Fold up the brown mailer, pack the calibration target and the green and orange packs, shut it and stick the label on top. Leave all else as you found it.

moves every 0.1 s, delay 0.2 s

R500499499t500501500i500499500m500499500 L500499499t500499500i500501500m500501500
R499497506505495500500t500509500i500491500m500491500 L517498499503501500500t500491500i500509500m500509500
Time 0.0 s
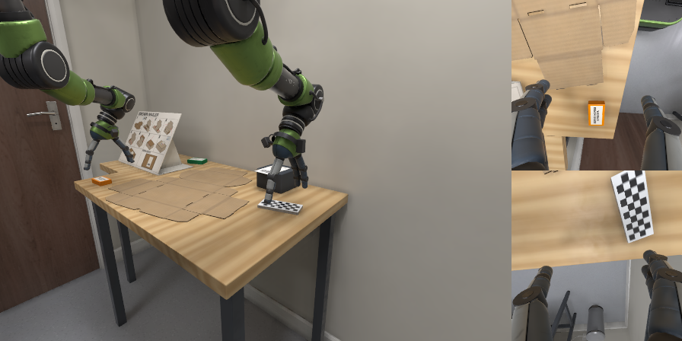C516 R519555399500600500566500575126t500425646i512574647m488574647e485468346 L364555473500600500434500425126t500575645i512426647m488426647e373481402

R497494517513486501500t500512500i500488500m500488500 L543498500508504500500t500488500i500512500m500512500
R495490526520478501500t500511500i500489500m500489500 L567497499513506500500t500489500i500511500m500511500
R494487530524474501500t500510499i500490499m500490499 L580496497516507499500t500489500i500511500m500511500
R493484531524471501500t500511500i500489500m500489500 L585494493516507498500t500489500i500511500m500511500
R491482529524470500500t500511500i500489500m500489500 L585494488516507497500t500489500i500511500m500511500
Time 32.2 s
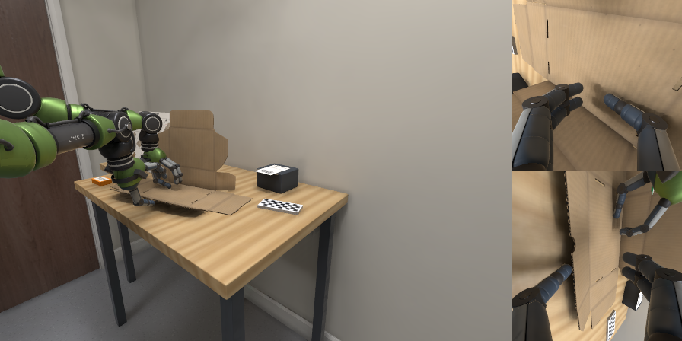C516 R424564431523565572519424562074t500454646i512545647m488544646e406510319 L421575470554583486420556522029t500518642i512472646m488472646e344499417

R522490546499496500500t500504500
R522499546501497500500
R519511539t500507500
R515518531502499499500t500507500
R509516521502499499500t500508500
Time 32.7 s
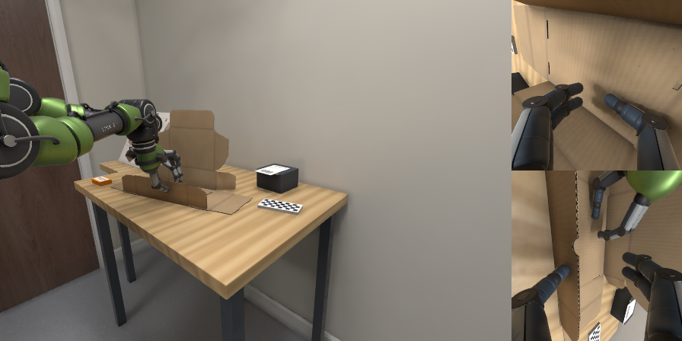C516 R431559447519567572517426565077t500451645i512545647m488544646e408513336 L421575470555583486420556522029t500519642i512472646m488472646e344499417

R504511513
R501508510t500506501
R500507510 L496520494498500501500
R499506510
R498506510t500504502
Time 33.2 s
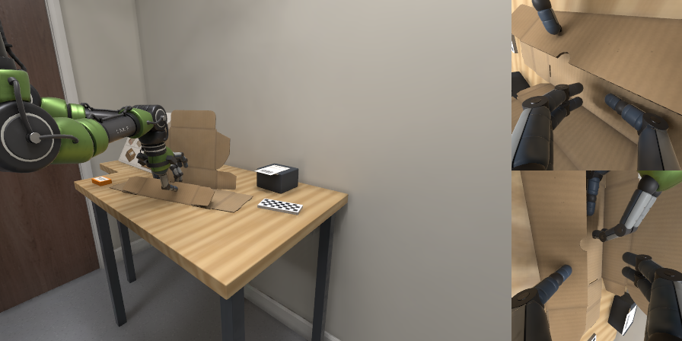C516 R434563452518568571516426566072t500455644i512545647m488544646e409513341 L421575471555583487421556523031t500520642i512472646m488472646e344498418

R497506511
R497506511t500503502
R497506511
R497506511t500502502
R497506511t500501502
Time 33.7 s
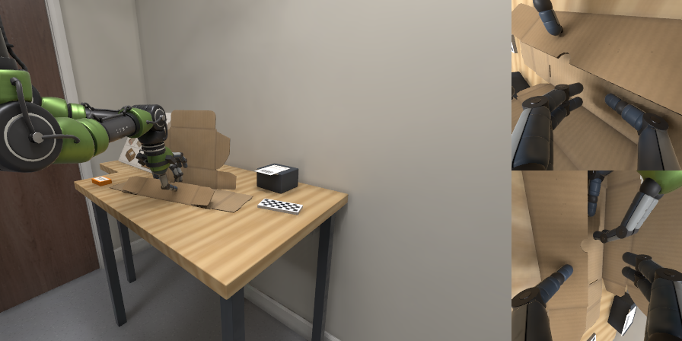C516 R433563452519568571516427566071t500457645i512545647m488544646e409513341 L421575471555583487420556523031t500520642i512472646m488472646e344498418

R496506511
R496506512t500500501
hold
R497506512t500499501
R496505510
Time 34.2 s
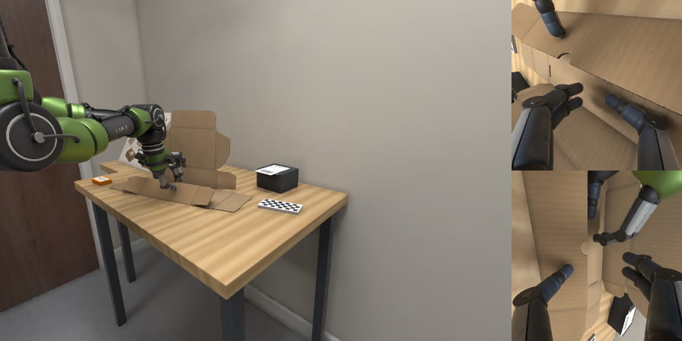C516 R432563453519568571516427566071t500457646i512545647m488544646e409513342 L421575471555583487420556523031t500520642i512472646m488472646e344498418

R495497500503500501500t500499501
R495489487
R498488472502501501500t500499500
R501491458501502501500
R508499453500500500500
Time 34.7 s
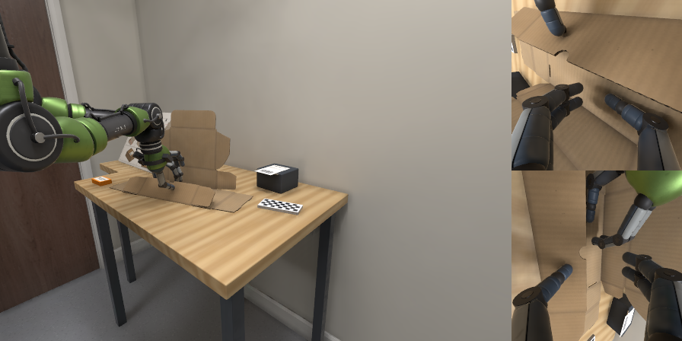C516 R430561453518568571516426566072t500455647i512545647m488544646e409513340 L421575471554583486420556522030t500520642i512472646m488472646e344499418

R515506454499495500500
R522510461497486500500
R527512468495477500500t500500499
R530513473493470500500
R531513476492468500500
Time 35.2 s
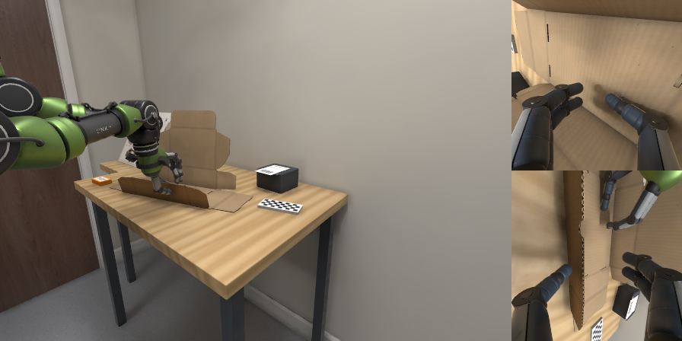C516 R435561434513568572512427567073t500455646i512545647m488544646e403511325 L421575471554583486420556522030t500520642i512472646m488472646e344498418

R524510483493475500500
R514506490
R505503497498493500500
R501501500
hold
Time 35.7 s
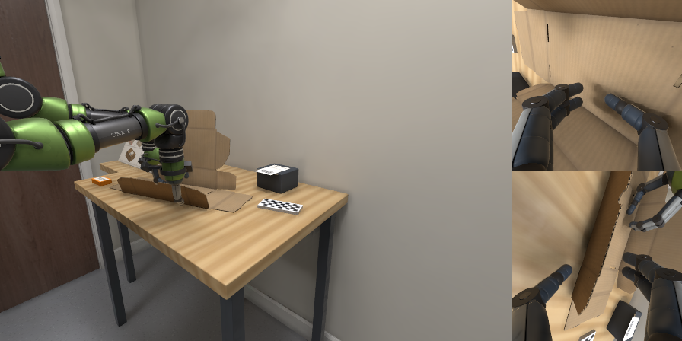C516 R444564427489574567488433573073t500455645i512545647m488544646e402512330 L421575471554583486420556522030t500520642i512472646m488472646e344499418

hold
R513502497502488502500
R525503493505475503500
R535503489508465504500
R539503488509461505500
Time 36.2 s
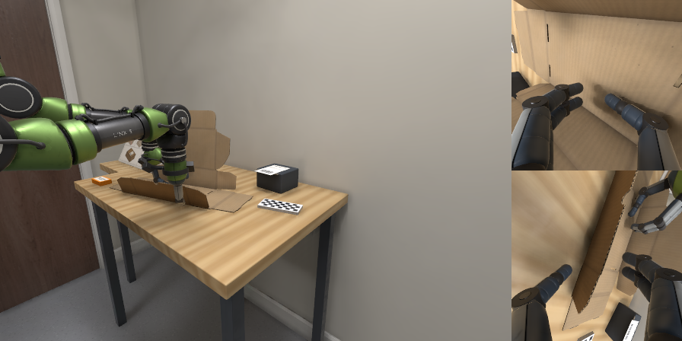C516 R445564426484573566484432571073t500455645i512545647m488544646e403512332 L421575471554583486420556522030t500520642i512472646m488472646e344498418

R540504487509460505500
R540504489509460505500
R534503498509463506500
R528503510508466507500
R523504519507469509500
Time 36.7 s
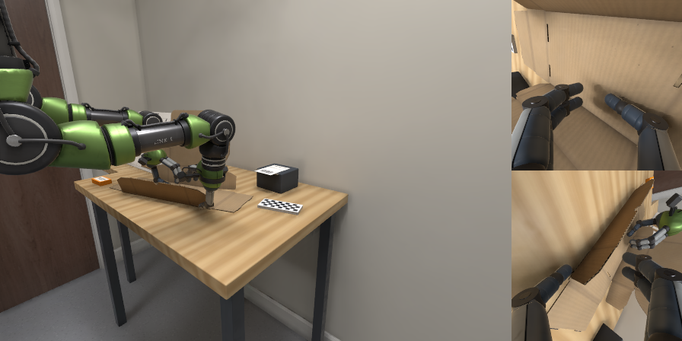C516 R459566421446563556458422546073t500455645i512545647m488544646e417512346 L421575471554583486420556522030t500520642i512472646m488472646e344499418

R517504524507472509500
R498504524505480507500
R478504520
R468503506501499501500
R469502491500506500500
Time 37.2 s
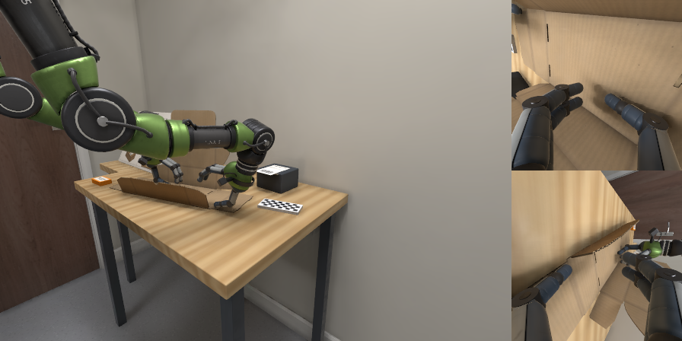C516 R465567428421550536454414521073t500455645i512545647m488544646e434507360 L421575471554583486420556522030t500520642i512472646m488472646e344499418

R472501481500511499500
R473501478499514499500
R471502481499516499500
R468501485498517499500
R466501492498516499500
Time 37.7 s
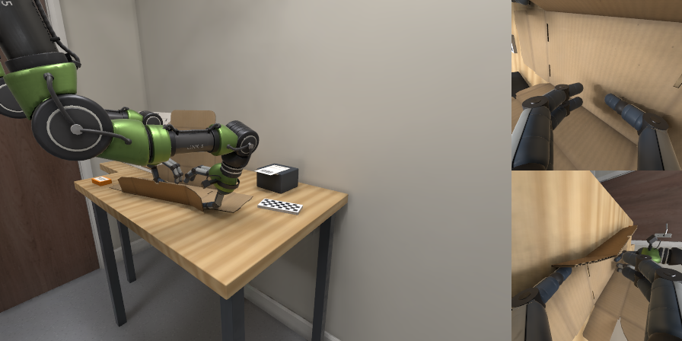C516 R453567424426551544456414525073t500454645i512545647m488544646e420512349 L421575471554583486420556522030t500520642i512472646m488472646e344499418

R467500497499514499500
R475500500
R488500501
R510500503500496501500t500501501
R528499505500490502500
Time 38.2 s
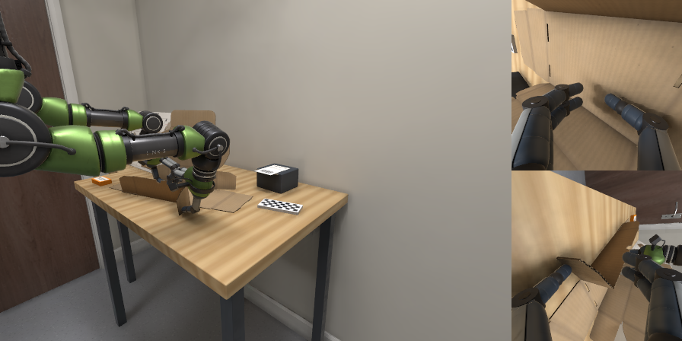C516 R442567421436553556460415534073t500454645i512545647m488544646e407513338 L421575471554583486420556522030t500520642i512472646m488472646e344498418

R538497511500487501500
R540494517500487500500
R534490527498490498500
R527487534497494496500
R517489529497497496500
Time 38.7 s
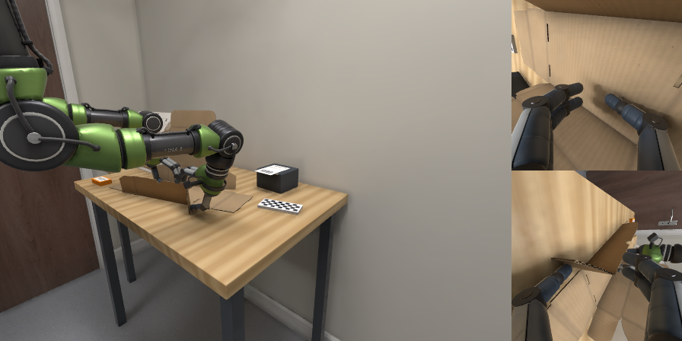C516 R452566424429552548457415529072t500455646i512545647m488544646e420511350 L421575471554583486420556522030t500520642i512472646m488472646e344499418

hold
hold
hold
hold
hold
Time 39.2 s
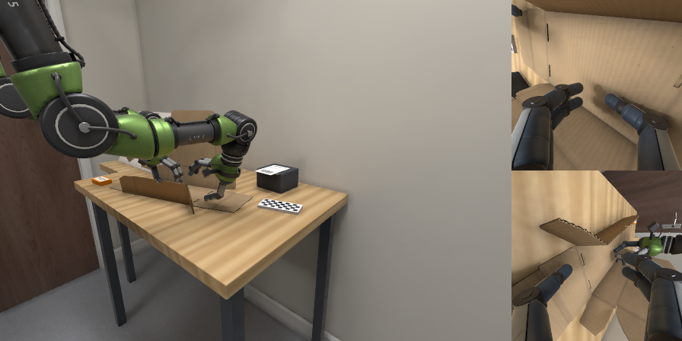C516 R458563432429556543452417529072t500455646i512545647m488544646e426510355 L421575471554583486420556522030t500520642i512472646m488472646e344499418

R518499516498504502500
R536497530495507504500
R551496543493510505500
R557495547492511506500
R556496548491514504500
R553496547489517502500
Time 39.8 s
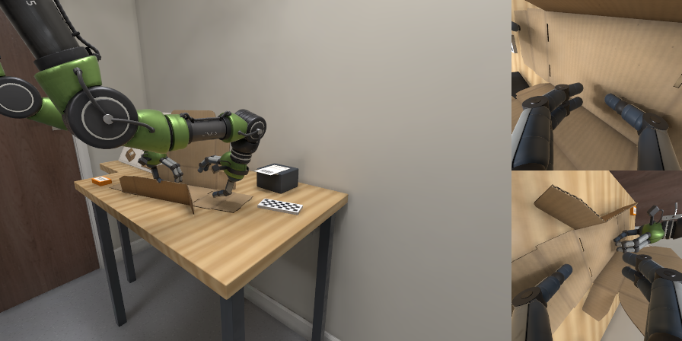C516 R468562441430555546458417536072t500455646i512545647m488544646e439503367 L421575471554583486420556522030t500520642i512472646m488472646e344499418

R540498544488518499500
R523499541488517498500
R499501536491511499500
R480503531497504500500
R473503522508495501500
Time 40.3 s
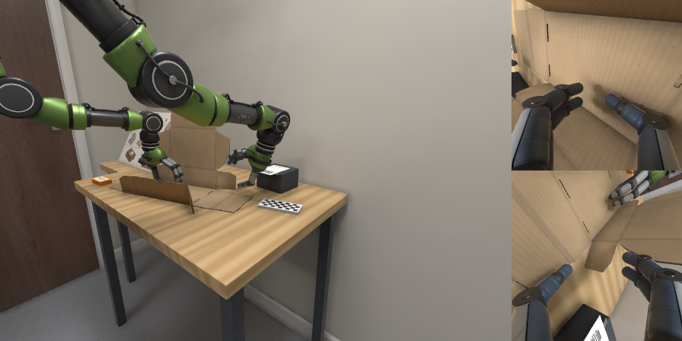C516 R485561459439560552470422555072t500455646i512545647m488544646e454488384 L421575471554583486420556522030t500520642i512472646m488472646e344499418

R476502514518488501500
R482500509526483499500
R486501507530482497500t500499499
R489501509531483493500
R490502512532484490500
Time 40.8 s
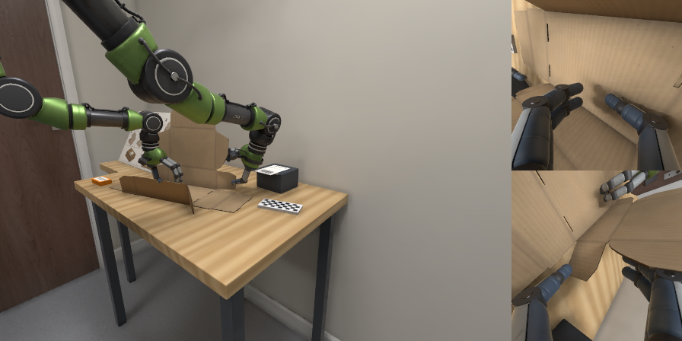C516 R476561466433551554466414538072t500455646i512545647m488544646e451490383 L421575471554583486420556522030t500520642i512472646m488472646e344499418

R488502518530487488500i500499500
R485503523527489488500
R480503524519492490500
R477503523511495493500
R475503522501497495500
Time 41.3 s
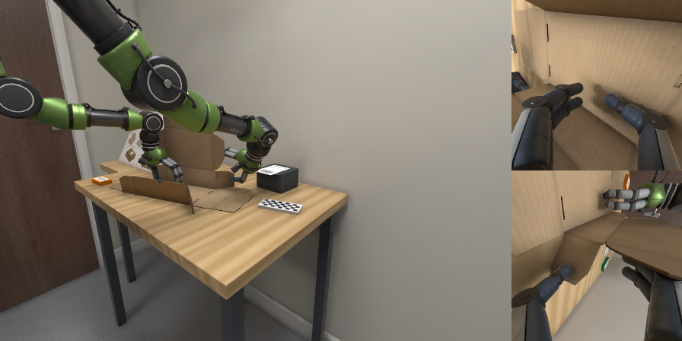C516 R471561472427537558452413494073t500454645i512544647m488544646e448493382 L421575471554583486420556522030t500520642i512472646m488472646e344499418

R475502519494499497500
R481502514492499498500i500501499
hold
R495501504t500501501
R500501501i500501500
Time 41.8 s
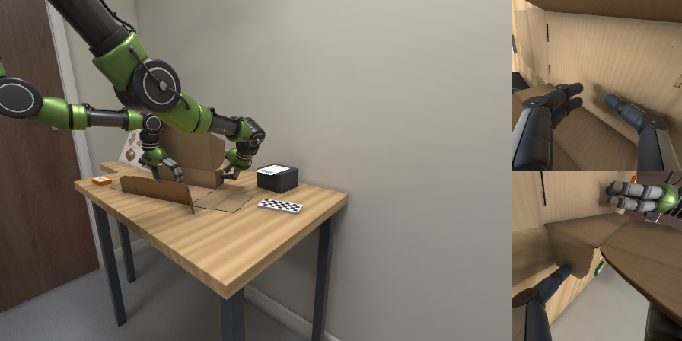C516 R463562479427541555447415493073t500454645i512544646m488544646e444493385 L421575471554583486420556522030t500520642i512472646m488472646e344499418

R511499496498502504500
R524498491496505507500
R533497485491510509500
R535498482484514508500
R529499481478517507500
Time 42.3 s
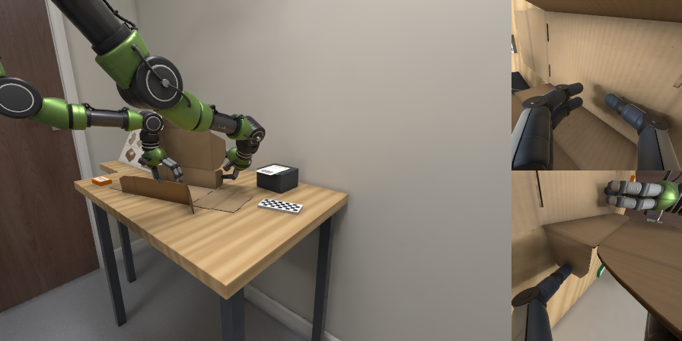C516 R465562478426540554450414496073t500455646i512545646m488544646e446492386 L421575471554583486420556522030t500520642i512472646m488472646e344499418

R523499482474518506500t500500499
R521498482474517506500
R523498480476516506500
R532496476483513504500
R538496472489509503500
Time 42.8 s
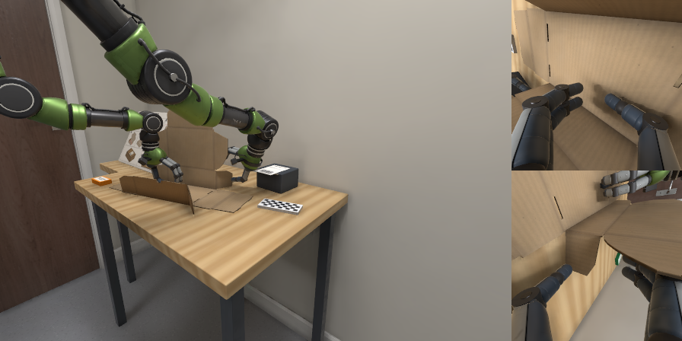C516 R477561470435550557462414533072t500455645i512545646m488544646e452489385 L421575471554583486420556522030t500520642i512472646m488472646e344499418

R532497478
R520498487
R508500495499501500500
R501500500
R500500501
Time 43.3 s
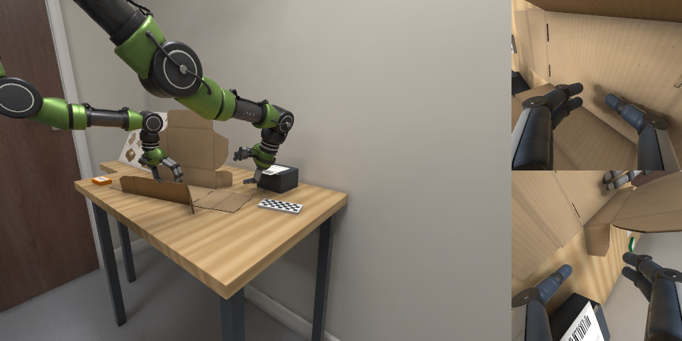C516 R489560462439555557469417547073t500455645i512545646m488544646e457486384 L421575471554583486420556522030t500520642i512472646m488472646e344499418

hold
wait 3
R499500500
hold
hold
hold
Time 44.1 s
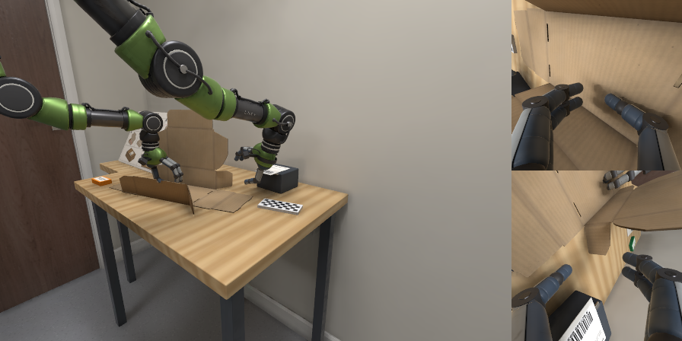C516 R489560461440556557469418548073t500455645i512545646m488544646e457487383 L421575471554583486420556522030t500520642i512472646m488472646e344499418

hold
R488498489502496498500t500509500i500491500m500491500
R476496475503492495500t500512500i500487500m500488500
R463494465504489493500t500512500m500488500
R453492465503488491500t500512500i500488500m500488500
R444493474501488490500t500512500i500488500m500488500
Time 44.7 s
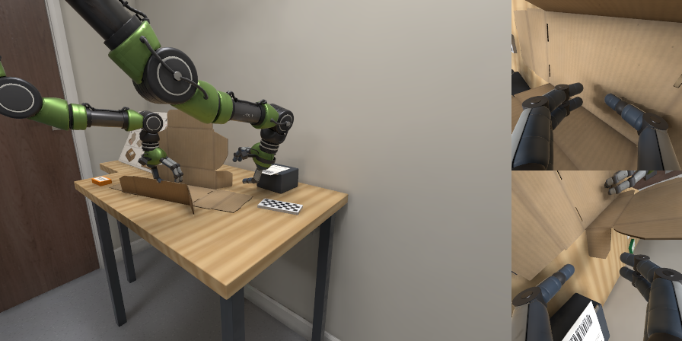C516 R485559457439556556465418545056t500463645i512536646m488536646e449495376 L421575471554583486420556522030t500520642i512472646m488472646e344499418

R437496489497489490500t500512500i500488500m500488500
R434500503494491489500t500511500i500489500m500488500
R434504514491493488500t500502500i500499500m500498500
R439511521490495487500t500511497i500492498m500492498
R447521527489497486500t500503500i500496500m500497500
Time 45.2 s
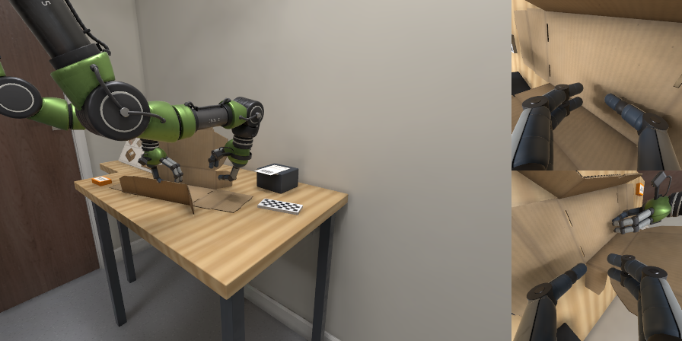C516 R463557450440566546447425540024t500480645i512520646m488520646e430506366 L421575471554583486420556522030t500520642i512472646m488472646e344498418

R456530531489498486500t500509497i500492498m500492498
R465538533489500486500t500498501i500500501m500500501
R475540529491500488500t500504499i500497499m500497499
R486539519494501491500t500510496i500492497m500492497
R495536508t500499500i500500501m500500501
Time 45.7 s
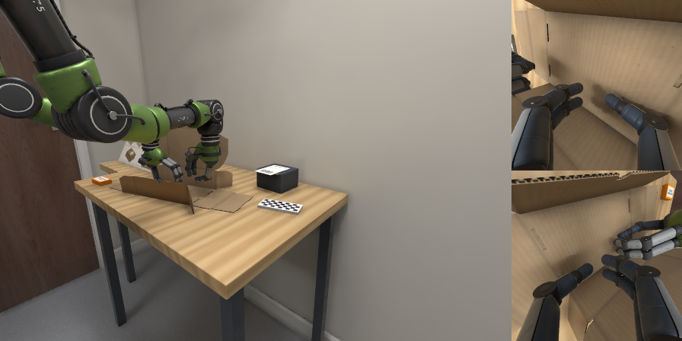C516 R444567459453582533433443547012t500486644i512515645m488515646e423505373 L421575471554583486420556522030t500520642i512472646m488472646e344499418

R501531501t500495503m500503502
R503524498t500491504 L497515493
Rt500491504i500503501 L501506492
Rt500485506 L500493492498500499500t500548500i500493500m500493500
R499511501t500480508 L492478494497499497500t500553496i500485500m500485500
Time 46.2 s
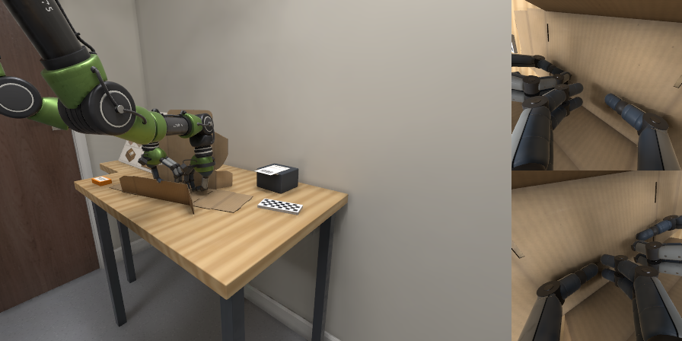C516 R443578462459586531430449550002t500496640i512515646m488515647e423504376 L421575471554583487420556522032t500521643i512472646m488472646e344498418

R499510501t500476510 L477468499496498492500t500549494i500484500m500484500
Rt500472511 L459465505495497484500
Rt500468511 L446469507495497478500t500517495
Rt500465512 L437476505495500474500t500484504
Rt500462511 L433487499497504473500t500473506
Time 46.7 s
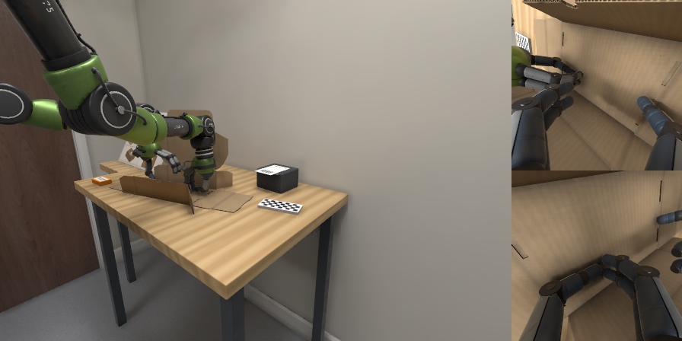C516 R443578462459586530430449550000t500498638i512516647m488516647e423504376 L415564470562577485426564519100t500575640i512457647m488457647e332505412

Rt500459511 L431498493499509473500t500473505
Rt500458510 L430509488501510475500t500484502
Rt500457510 L430518483502509480500t500492500
Rt500456509 L438521476502507487500
Rt500455508 L453516464501504493500
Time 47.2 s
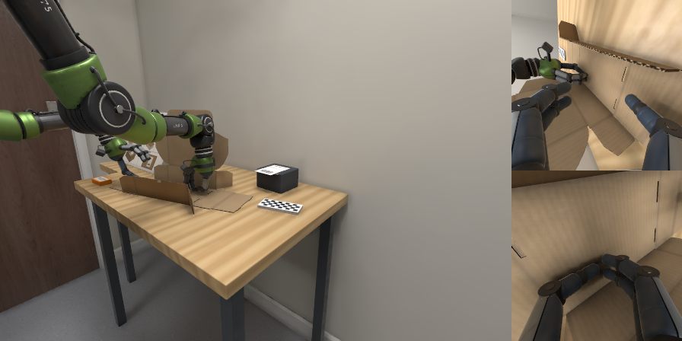C516 R443577462458586531430448550004t500495640i512516647m488516647e423504376 L388560468583550477454586522075t500548645i512456646m488456646e313511398

Rt500456508 L479510460501502497500
L511507466
L534505484501503499500
L544504508502508499500
L545503524502511498500
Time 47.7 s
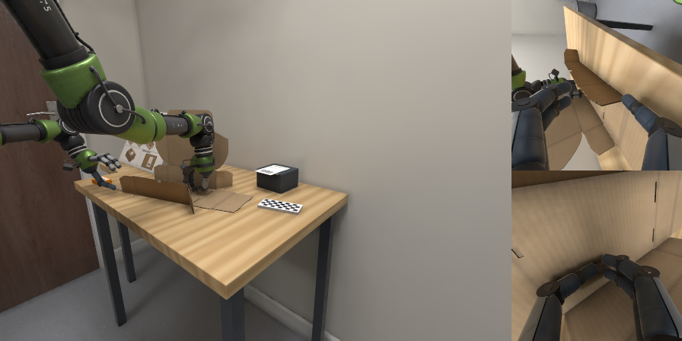C516 R443577462458586531430448549006t500493641i512516647m488516647e423504376 L377565455586543474463589525072t500545645i512456646m488456646e308513385

L547501529502510498500
L550500522
L553500511501503500500
L553502498t500500501
L550505485
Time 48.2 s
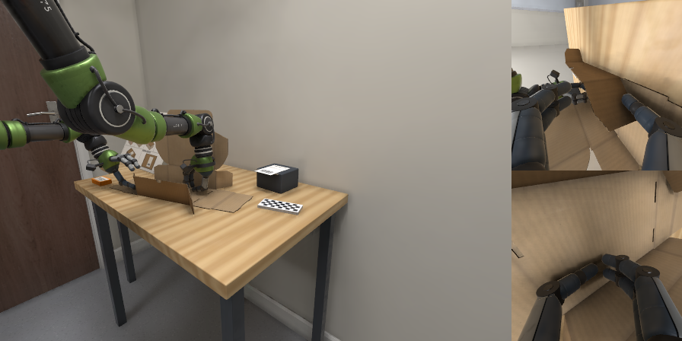C516 R443577462458586531430448550006t500493641i512516647m488516647e423504376 L394565462584542465468590531072t500545645i512456646m488456646e316511401

L542506475
L532506469
L521505471
L512503480
L501501498
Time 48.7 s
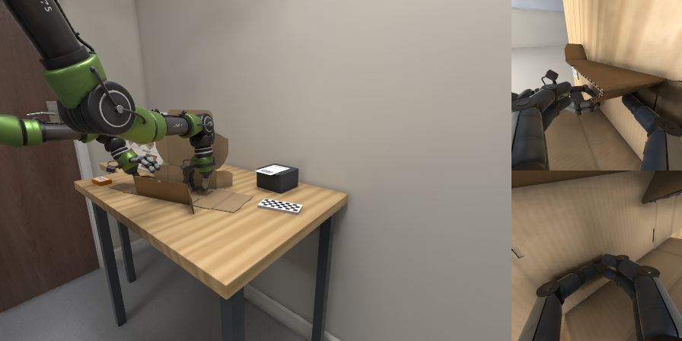C516 R443577462458586531430448549006t500493641i512516647m488516647e423504376 L411567455584543465468589532073t500546646i512456646m488456646e320510401

L490497521
L477494537
L465493543
L463494537t500499499
L474497524t500500499
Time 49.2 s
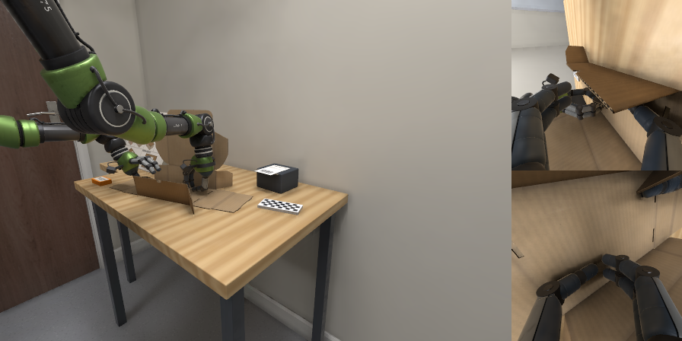C516 R443577462458586531430448549006t500493641i512516647m488516647e423504376 L408566458584542465468589532072t500546646i512456646m488456646e320510403

hold
L497501505
hold
hold
hold
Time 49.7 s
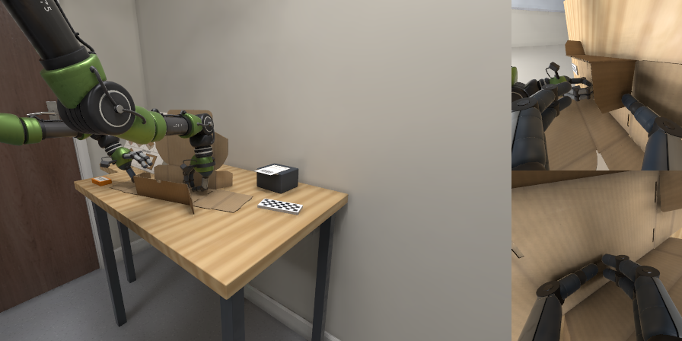C516 R443577462458586531430448549006t500493641i512516647m488516647e423504376 L399564465584542465468589532072t500545645i512456646m488456646e319510405

hold
hold
hold
L503502501
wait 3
L496500519507502500500
L489498536513505499500
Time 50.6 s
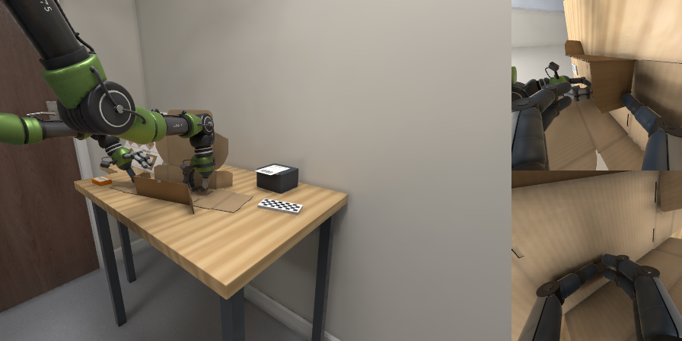C516 R443577462458586531430448549006t500493641i512516647m488516647e423504376 L399564465584542465468589532072t500545645i512456646m488456646e319510405

L484497551519506499500
L482497556521507499500
L481497557522507499500
L484497557521507499500
L495499554515505500500
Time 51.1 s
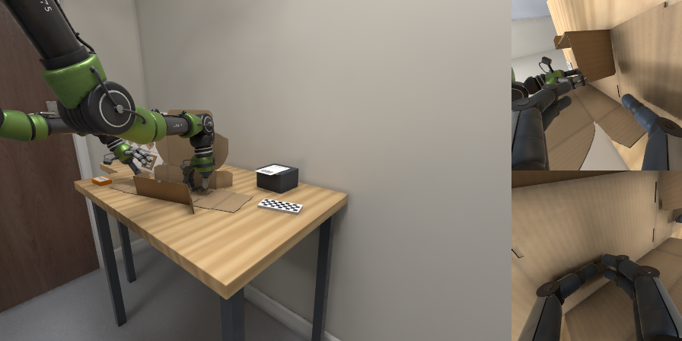C516 R443577462458586531430448550006t500493641i512516647m488516647e423504376 L393563482582548469473580554072t500545645i512456646m488456646e320507412

L511501547
L527510524
L536517497501499500500
L530516468494495499500
L519509450488491498500
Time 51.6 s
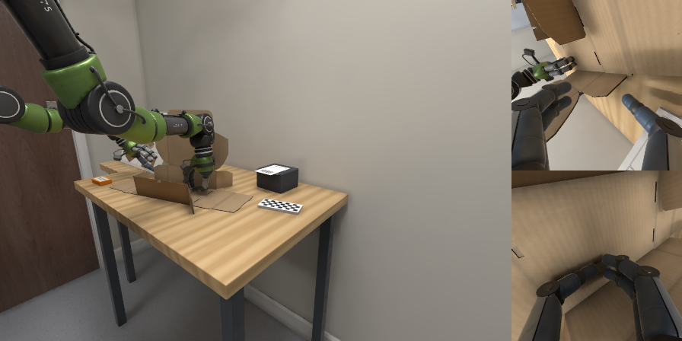C516 R443577462458586530430448550006t500493641i512516647m488516647e423504376 L396565497581552472476572565072t500545645i512456646m488456646e324502424

L518502443488491498500
L526500444492494499500
L540502453t500499501
L551505466
L554506483
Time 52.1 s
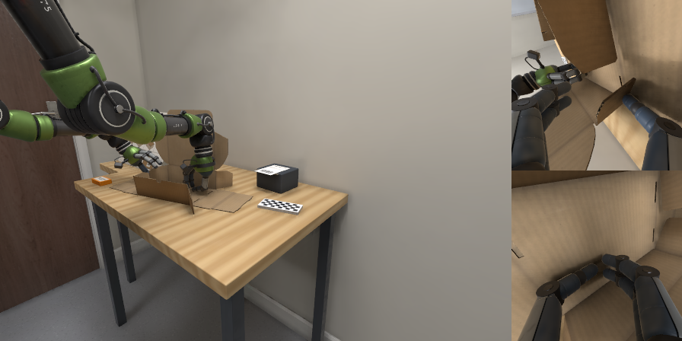C516 R443577462458586531430448549006t500493641i512516647m488516647e423504376 L406566477584547474472579554074t500547645i512456646m488456646e323508410

L551506497t500498500
L536504504
L517503504
L488499500
L462494497
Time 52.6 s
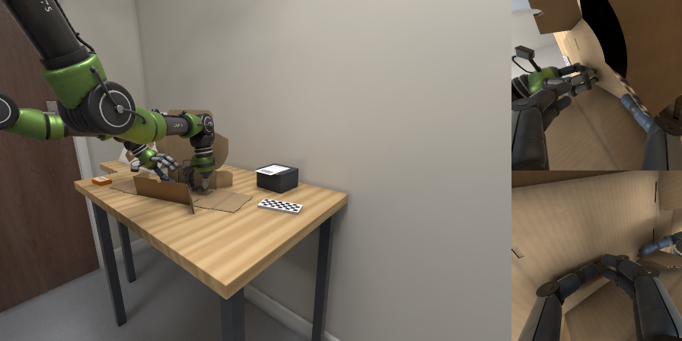C516 R443577462458586531430448550006t500493641i512516647m488516647e423504376 L423568474584547473472580553072t500545646i512456646m488456646e330505414

L444492502498499501500
L438490510495498501500
L440488520489495503500
L443485527484491505500t500501500
L445483531479489507500
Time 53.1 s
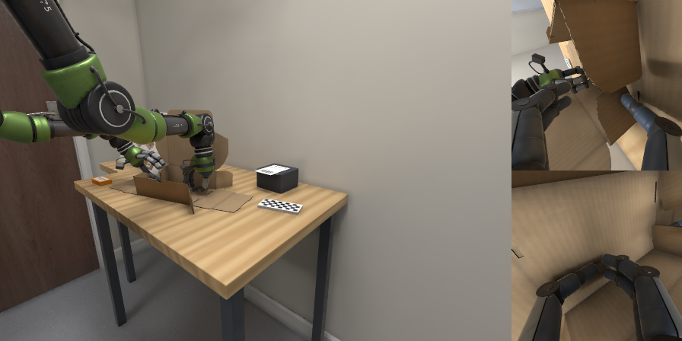C516 R443577462458586531430448549006t500493641i512516647m488516647e423504376 L404564475584547474470582549072t500545645i512456646m488456646e321509408

L446483532477487508500
L447489532479488507500
L447498530482488505500
L448512528488489503500
L452522525493491501500
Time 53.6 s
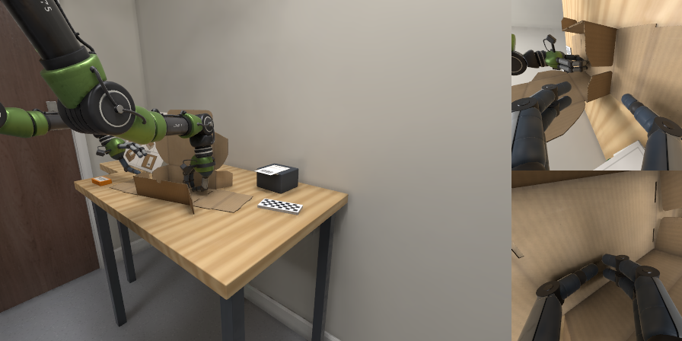C516 R443577462458586531430448549006t500493641i512516647m488516647e423504376 L384559485585546474459588523072t500545645i512456646m488456646e318507414

L466520518
L482513510
L494506504
L500503502500499501500
hold
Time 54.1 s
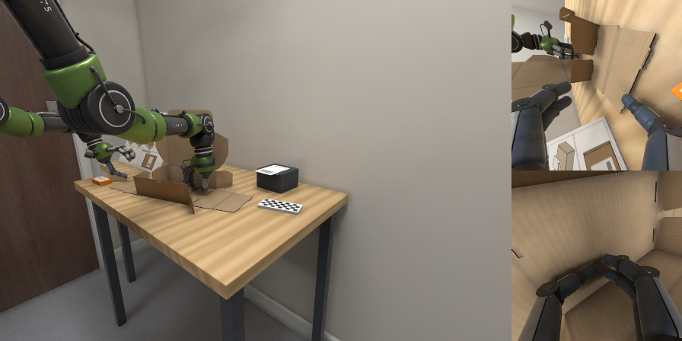C516 R443577462458586531430448550006t500493641i512516647m488516647e423504376 L368565492587545479457589511072t500545645i512456646m488456646e314505420

hold
L504509500
L506515499
L506515499
L506510500
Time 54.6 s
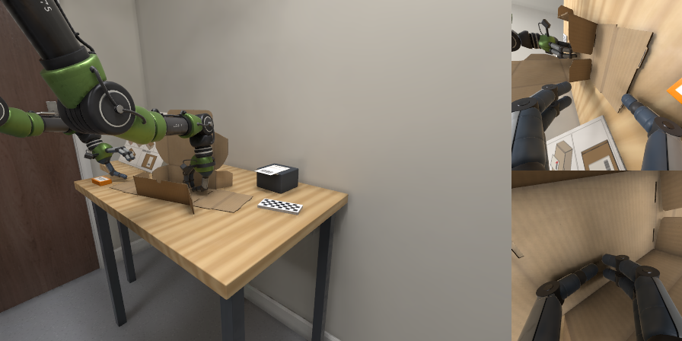C516 R443577462458586531430448550006t500493641i512516647m488516647e423504376 L369567492587545479456589511072t500545645i512456646m488456646e314505420

L508505498
L512503496
L516502494
L517502493499500500500
L515502494
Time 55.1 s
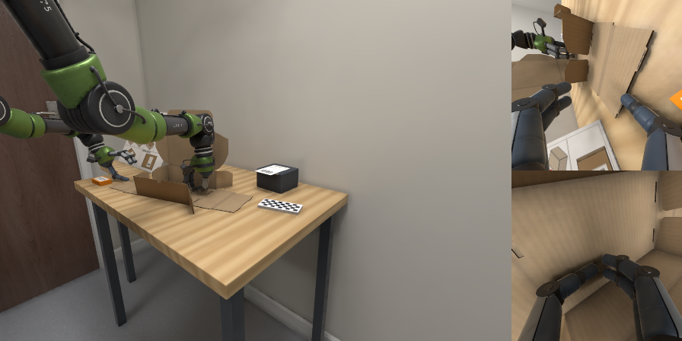C516 R443577462458586531430448550006t500493641i512516647m488516647e423504376 L371568491587546480456589512072t500545645i512456646m488456646e315505420

L514503494
L512501495499500500500
L512498495499500501500
L513494495500500502500t500496501
L514490494500500504500t500494502
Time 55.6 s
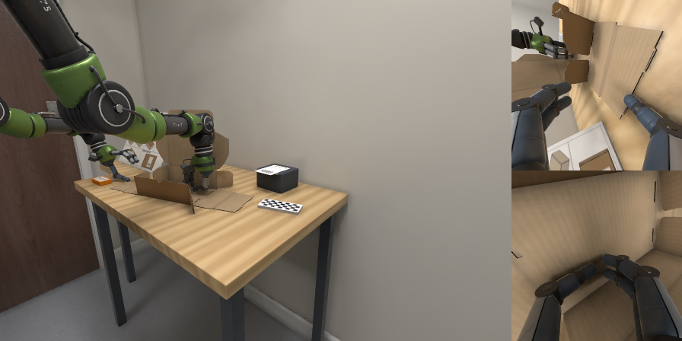C516 R443577463459586531430449550008t500491641i512516647m488516647e423504376 L373567491585549480453587512077t500550645i512456646m488456646e315506418

L516486494500501506500t500490502
L519483493501501507500t500487502
L521482492501501508500t500484501
L524482490501500508500t500482501
L526484489501500508500t500480501
